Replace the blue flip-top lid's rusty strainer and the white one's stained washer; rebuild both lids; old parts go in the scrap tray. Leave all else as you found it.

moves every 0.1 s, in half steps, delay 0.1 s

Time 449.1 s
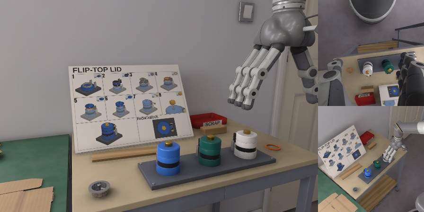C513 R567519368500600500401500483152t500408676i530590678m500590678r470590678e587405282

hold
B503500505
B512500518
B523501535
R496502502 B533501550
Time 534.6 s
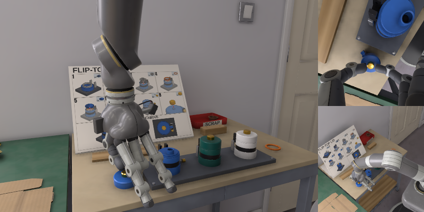C513 R481565367501600509565506424019t500478658i530625657m500520661r470624657e506428294

Rt500504500m500495499
Rm500494499
Rt500504500
Rt500504500m500495500
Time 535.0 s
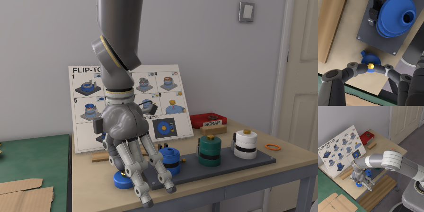C513 R481565367501600509565506424012t500481658i530625657m500516660r470624657e506428294

Rt500500499m500497498r500499501
Rt500503497i500497503m500492495r500494505
Rt500506495i500493506m500487492r500493506
Rt500508495i500491508r500492506
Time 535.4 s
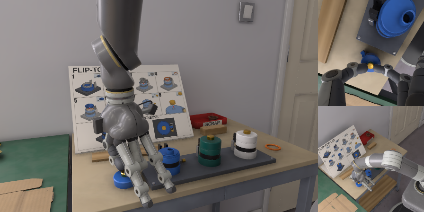C513 R481565367501600509565506424012t500480658i530622660m500515660r470620661e506428294

Rt500509496i500492506m500487494r500492506
Ri500492506r500492506
Ri500493505m500487493r500492505
Rr500492505
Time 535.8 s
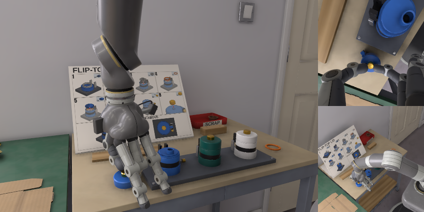C513 R481565367501600509565506424012t500481658i530608670m500516660r470611668e506428294

Rr500492505
Ri500501499r500492505
R500496500r500492505
R502488499
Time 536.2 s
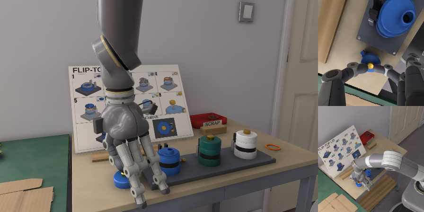C513 R481565367501600509565506424012t500481658i530604673m500516660r470601674e506428294

R503476501500496500500
R509466504498490501500
R523448511497484499500
R542434517496478500500
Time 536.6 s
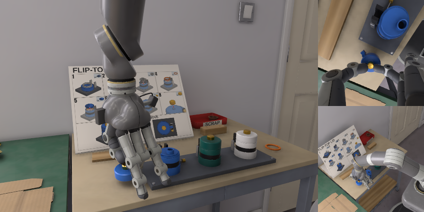C513 R483557368501600508571505429012t500481658i530603674m500516660r470598676e511423293

R555434520494472501500
R564442526495468498500
R568454529495468498500
R567468527495468498500
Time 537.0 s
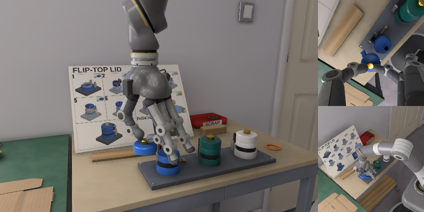C513 R496544373499600504585503447012t500481658i530603674m500516660r470598676e525414297

R559490524495470498500
R546510520495474498500
R526520512496482497500
R512522505497490499500
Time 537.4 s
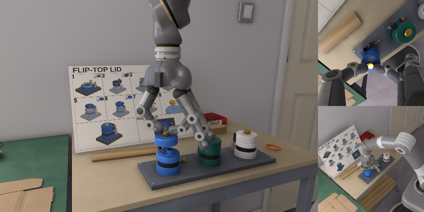C513 R507545377500600500594500465012t500481658i530603674m500516660r470598676e529414303

R503514501
hold
R500500500
hold
hold
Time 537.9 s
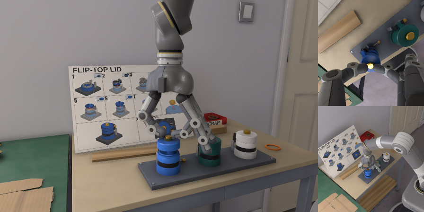C513 R507547377500600500594500466012t500481658i530603674m500516660r470598676e528414304

R500500500501498502500
R502502499503498505500
R502504499
R500506500
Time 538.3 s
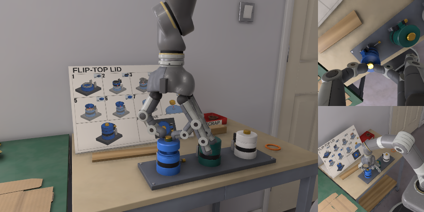C513 R507547377497600501594503467012t500481658i530603674m500516660r470598676e529414304

R500510500
R500510500
R502510499
R500510500
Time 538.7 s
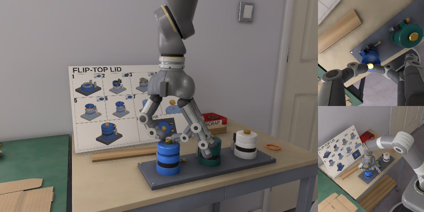C513 R507549377497600501594503467012t500481658i530603674m500516660r470598676e528414305

R500508500
hold
R500502500
hold
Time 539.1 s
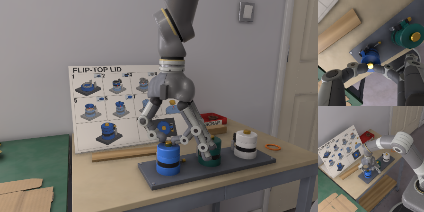C513 R507550377497600501594503467012t500481658i530603674m500516660r470598676e528415306

hold
Rt500504498i500503498m500493497
R500500500t500500499i500501500m500499500
Rt500498500m500501500
Rt500497500m500503500
Rt500496500i500501500m500504500
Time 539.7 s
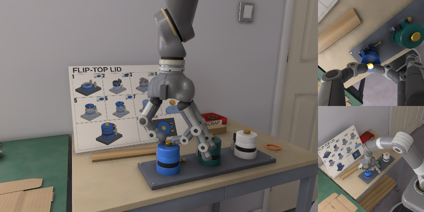C513 R507550377497600501594503467014t500479658i530603673m500516660r470598676e528415306

Rt500498500i500510494m500504500r500512493
Ri500512492r500515491
Ri500516488r500515490
Ri500512491r500513491
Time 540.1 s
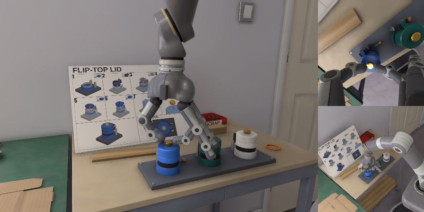C513 R507550377497600501594503467019t500477658i530614666m500520660r470611668e528415306

Ri500509492r500512490
R500496500i500506495r500509492
R500492500r500505496
R503486501500506500500r500503497
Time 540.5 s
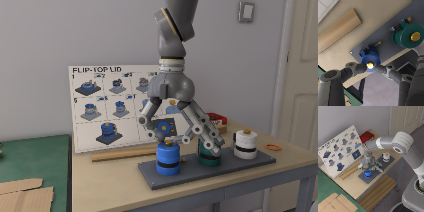C513 R507550377497600501594503467020t500477658i530624658m500520660r470619662e528415305

R504480504499516498500t500501500i500501499
R509484509498526496500m500498499r500504496
R513494513498532496500t500504498i500498501m500494497r500504496
R519506520498536496500t500501499i500500499m500498499r500506494
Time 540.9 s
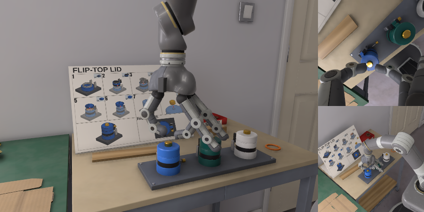C513 R509547379499600500587501451017t500478658i530624658m500518659r470618663e527415304

R520514521498536496500t500504498i500497503m500495498r500504496
R521520521496536497500t500502501i500502499m500500502r500507494
R521524521496536497500t500501500i500499501m500498500r500506495e481522525
R521528521498538496500t500501501i500501499m500501501r500506494
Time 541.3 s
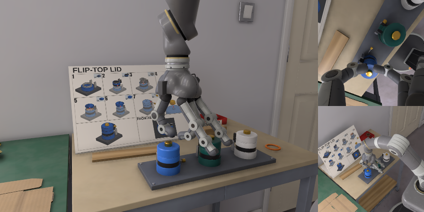C513 R514551384501600498570498428011t500481657i530624658m500516659r470622660e522420309

R521534521498538496500m500501501r500503497
R521540519496536497500
R520544517497536499500
R515542512497532499500
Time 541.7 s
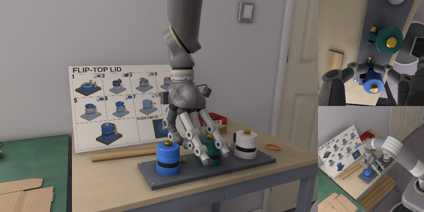C513 R518559388502600495546494411012t500481658i530624657m500516660r470621660e516427315

R510534506499522498500r500505496
R504524503499514498500
R502510499500506500500r500503497
hold
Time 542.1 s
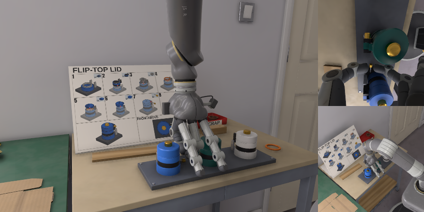C513 R520565389503600493535493407012t500482658i530624657m500516660r470625657e513431318

R500498500
hold
hold
R499510498500502500500
R497518495500504500500
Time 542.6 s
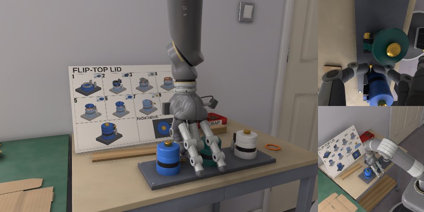C513 R520565389502600494535493407012t500482658i530624657m500516660r470625657e513432319

R498518496500504500500
R499510498
R500504500
hold
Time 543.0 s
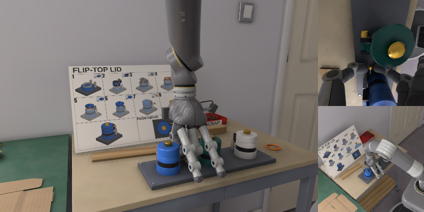C513 R519568388502600494533493406012t500482658i530624657m500516660r470625657e512433319

Rt500504500m500496500
Rt500505500m500495500
Rm500495500
Rt500504500m500495500
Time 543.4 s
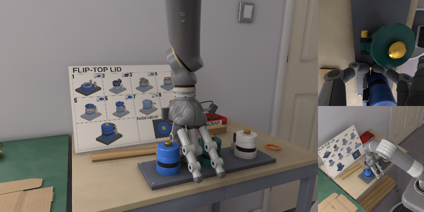C513 R519568388502600494533493406004t500485658i530624657m500512660r470625657e512433319

Rt500504500m500495500
Rt500499500m500498499r500499501
Rt500501498i500496504m500496497r500495505
Ri500493506r500493506
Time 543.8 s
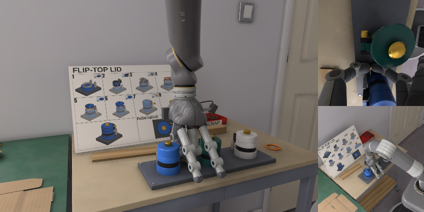C513 R519568388502600494533493406002t500485658i530624658m500511661r470624658e512433319

Rt500503498i500493506m500495498r500493506
Ri500493505r500493506
Ri500494505r500493505
Ri500494504
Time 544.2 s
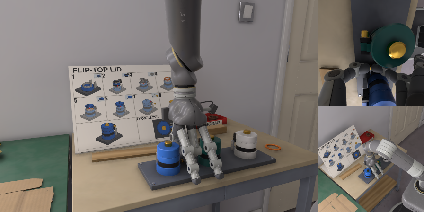C513 R519568388502600494533493406002t500485658i530615665m500511661r470615665e512433319

Ri500495504r500498502
Ri500499500r500496503
R500496500
R500490500r500499501
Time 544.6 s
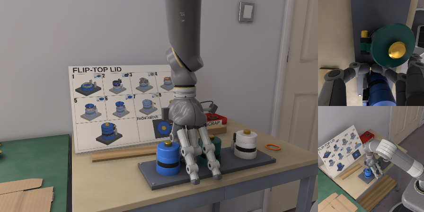C513 R519568388502600494533493406002t500485658i530609670m500510661r470610669e512433319

R501480502492500497500
R501470502484500495500
R499466507476498492500r500503498
R498464510470498488500
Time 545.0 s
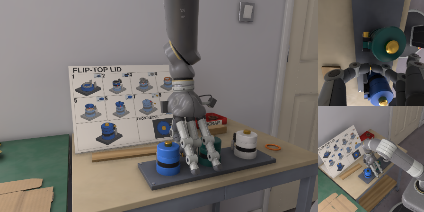C513 R519562388506598483533482407002t500485658i530608670m500510661r470612668e512434321

R498470510464500487500
R496480511462500488500
R496488511462498488500
R495492507464498487500
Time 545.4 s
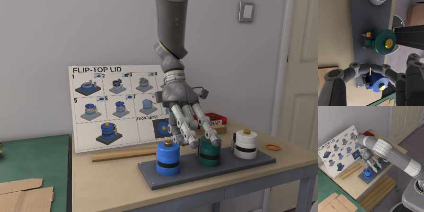C513 R519556390516589458531455416002t500485658i530608670m500510661r470613666e512445334

R489498505464500487500
R487504504465500488500
R486510503468500489500
R486512498476500492500
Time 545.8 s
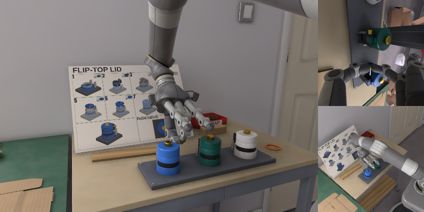C513 R516556391524574437525433430002t500485658i530608670m500510661r470614666e514460347

R489508496487500496500
hold
hold
hold
